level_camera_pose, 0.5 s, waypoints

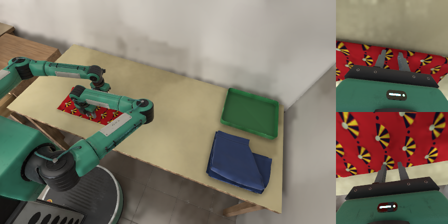R -437 975 603, 0 100 -1, 95 -1 -31, 34. L -385 976 754, 1 100 0, 95 -1 -33, 36. Base. Camera 1006, 3 84 55, 100 -4 0
R391744401500600499595499469034 L404744439501600500595499467036 B500500500

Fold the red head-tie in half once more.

R391747401 L404747439501600500595499467033
